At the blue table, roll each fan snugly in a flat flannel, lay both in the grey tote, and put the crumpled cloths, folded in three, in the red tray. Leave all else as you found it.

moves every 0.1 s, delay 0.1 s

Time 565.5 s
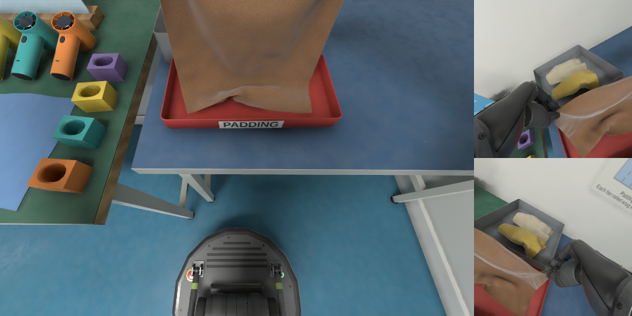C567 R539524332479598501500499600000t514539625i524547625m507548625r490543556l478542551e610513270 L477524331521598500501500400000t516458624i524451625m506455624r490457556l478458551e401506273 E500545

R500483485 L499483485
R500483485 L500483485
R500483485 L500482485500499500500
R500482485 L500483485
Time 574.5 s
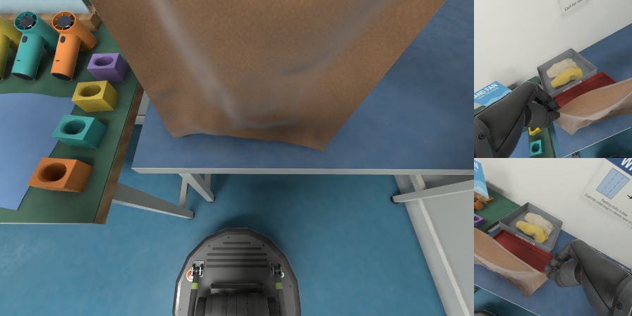C567 R540502295480598500500500600000t514539625i524547625m507548625r490543556l478542551e613501259 L477502295521598500501500400000t516458624i524451625m506455624r490457556l478458551e398493260 E500545

hold
hold
hold
hold
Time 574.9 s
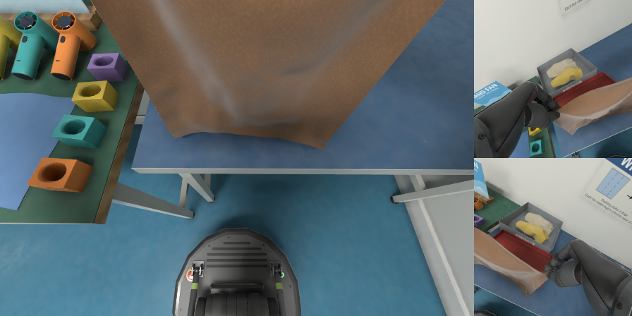C567 R540502295480598500500500600000t514539625i524547625m507548625r490543556l478542551e613501259 L477502295521598500501500400000t516458624i524451625m506455624r490457556l478458551e398493260 E500545

R500499503 L500499503
R500499507 L499499507
R500499513500499501500 L499500513e502500502
R499500516 L499501516
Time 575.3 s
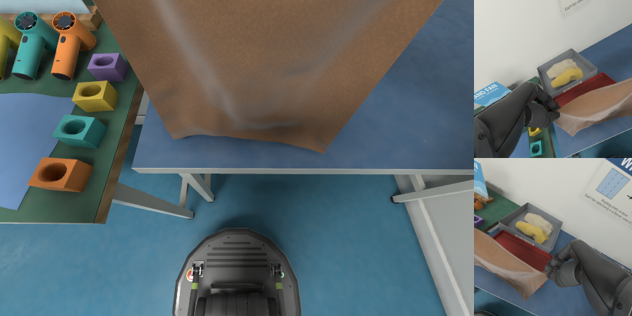C567 R540502297480598500500500600000t514539625i524547625m507548625r490543556l478542551e612501259 L477502296521598500501500400000t516458624i524451625m506455624r490457556l478458551e399493260 E500545

R499501518 L500501517
R499502518501500500500 L499501518
R500501518e498501504 L499502518
R500502518 L499503518
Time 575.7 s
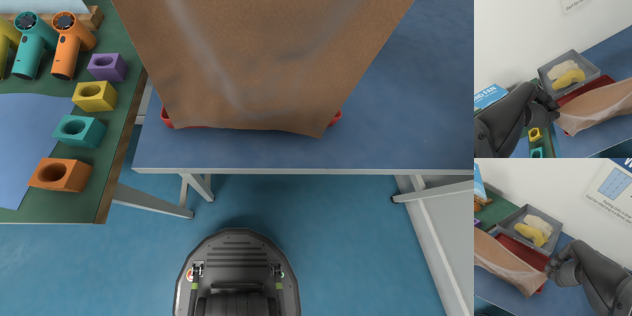C567 R540503304479598500499500600000t514539625i524547625m507548625r490543556l478542551e611502261 L477503303521598500501500400000t516458624i524451625m506455624r490457556l478458551e399494262 E500545

R499502517 L500503517
R500504518 L499504518
R500505518 L499505518
R500506518 L499505518
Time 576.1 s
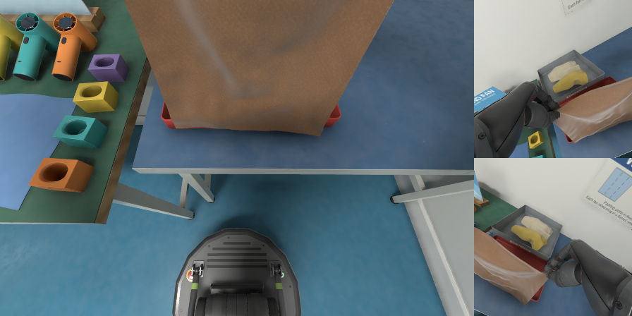C566 R540504311479598500499500600000t514539625i524547625m507548625r490543556l478542551e610503264 L477505310521598500501500400000t516458624i524451625m506455624r490457556l478458551e400496265 E500545

R499506517 L500506517
R499506516 L500506516
R499507516 L500508516
R499508515 L500508516
